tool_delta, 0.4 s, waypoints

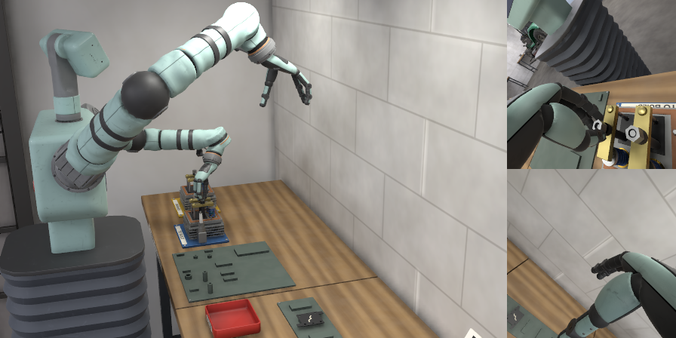R 62 292 1413, 0 100 0, 97 0 24, 81, tips 13 -10 103, 18 89 104, 3 90 105. L -191 731 1996, 0 100 -1, 45 1 89, 7, tips 11 -29 104, 20 -50 105, 5 -48 105. Base. Camera 1756, -1 30 95, 100 3 0

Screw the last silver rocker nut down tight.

R500498499500500500500 L502500499499500437507t500503500i500495500m500495500 B500500500
